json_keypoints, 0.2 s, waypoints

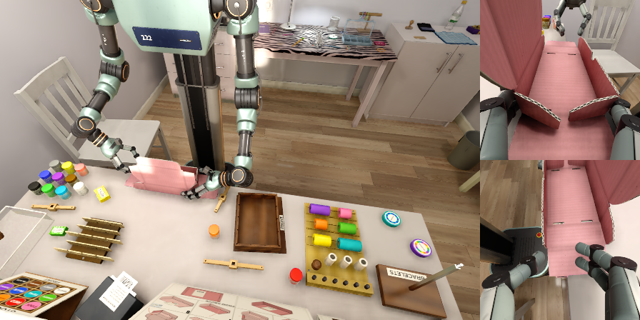R 321 -178 49, 1 64 -77, 100 -2 0, 43, tips 0 -31 146, 12 30 146, -12 30 147. L 361 84 24, -3 -91 -41, -100 3 1, 117, tips 0 75 144, 12 -59 150, -12 -58 147. Base. Camera 905 373 817, -66 -10 -74, -16 99 1
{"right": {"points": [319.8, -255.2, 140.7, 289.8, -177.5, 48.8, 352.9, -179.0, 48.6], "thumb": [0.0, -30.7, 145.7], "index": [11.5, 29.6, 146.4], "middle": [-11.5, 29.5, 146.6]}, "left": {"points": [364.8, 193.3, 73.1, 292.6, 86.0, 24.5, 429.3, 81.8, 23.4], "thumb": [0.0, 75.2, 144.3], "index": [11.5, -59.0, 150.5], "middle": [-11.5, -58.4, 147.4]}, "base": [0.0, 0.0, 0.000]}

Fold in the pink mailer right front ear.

{"right": {"points": [302.2, -241.8, 130.1, 273.1, -163.3, 38.2, 338.4, -165.2, 39.1], "thumb": [0.0, -32.0, 145.7], "index": [11.5, 30.9, 146.4], "middle": [-11.5, 30.9, 146.6]}, "left": {"points": [365.5, 193.5, 73.3, 300.5, 86.7, 23.0, 422.8, 82.6, 22.7], "thumb": [0.0, 54.2, 150.5], "index": [11.5, -53.1, 151.5], "middle": [-11.5, -28.9, 146.4]}, "base": [-0.1, 0.0, 0.000]}
